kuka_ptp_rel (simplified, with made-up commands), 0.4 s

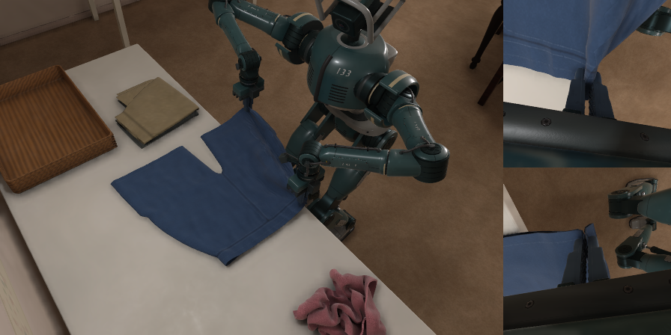R joints 119 61 -120 142 -86 76 -13, 288 -211 835, 1 0 -100, -100 0 -1, 5. L joints 112 52 -117 115 99 -76 -31, 411 222 832, 0 0 -100, -100 0 0, 7. Torso joints 264. Base. Camera 1025 701 1886, -41 -49 -77, -78 62 2

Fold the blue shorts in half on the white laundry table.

R: PTP_REL {A1 3.16, A2 0.00, A3 3.64, A4 -2.74, A5 6.45, A6 3.44, A7 -3.10}
R: GRIP(6.6)
L: PTP_REL {A1 0.89, A2 -0.48, A3 1.22, A4 -1.55, A5 1.68, A6 -1.65, A7 -1.12}
L: GRIP(6.5)
